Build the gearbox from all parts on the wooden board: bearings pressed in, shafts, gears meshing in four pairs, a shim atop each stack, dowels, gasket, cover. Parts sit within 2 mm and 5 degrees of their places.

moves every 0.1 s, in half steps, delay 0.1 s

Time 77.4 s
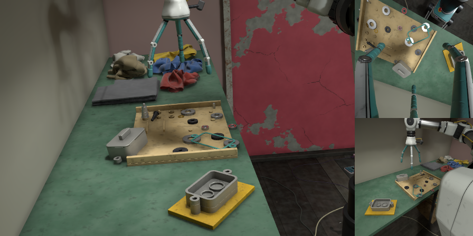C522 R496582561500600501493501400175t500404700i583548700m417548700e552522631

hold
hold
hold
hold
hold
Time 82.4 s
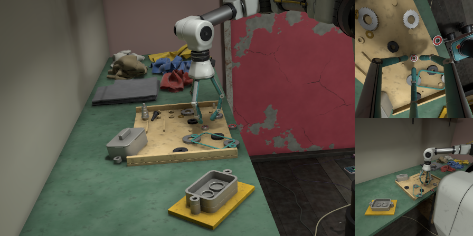C522 R512637597500600500551500414037t500475700i522512700m478512700e577548654

R503514499e502506501
R501510498e502506501
R501506498e502506501
R502502497e502504501
R502502497e502504501
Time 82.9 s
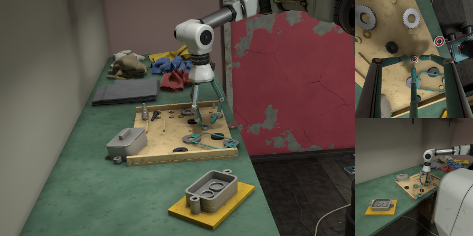C522 R512640597501600500551499414037t500475700i522512700m478512700e577548654

Re502500501
R501498498
hold
hold
hold
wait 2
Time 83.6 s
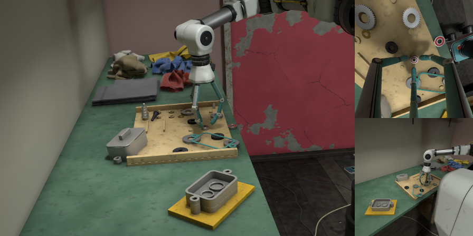C522 R512640597501600500551499414037t500475700i522512700m478512700e577548654

R503494495
hold
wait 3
R503510499
R503520502
R503526502
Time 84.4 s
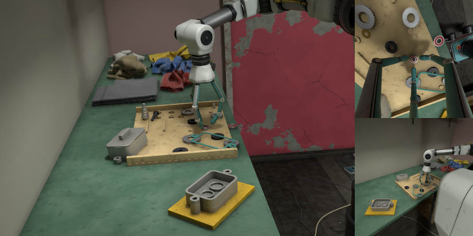C522 R512640596501600500551499414037t500475700i522512700m478512700e577549654

R502522501
hold
hold
hold
Rt500503500i497499500m503499500
